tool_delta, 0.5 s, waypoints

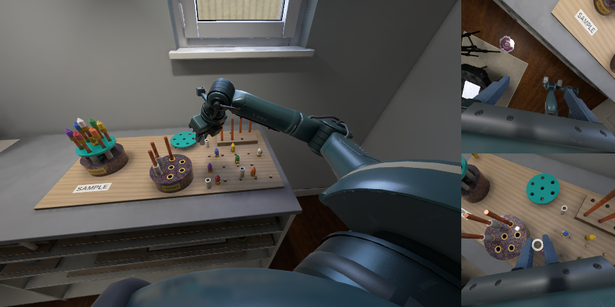R -105 325 474, -39 85 35, 68 1 73, 19. L -542 193 95, 0 100 0, 85 0 52, 110. Base. Head -32 40. Camera 490, 0 65 76, 100 0 0

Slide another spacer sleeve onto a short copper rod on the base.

R584409499508500486494 L500500500500500500500 B500500500
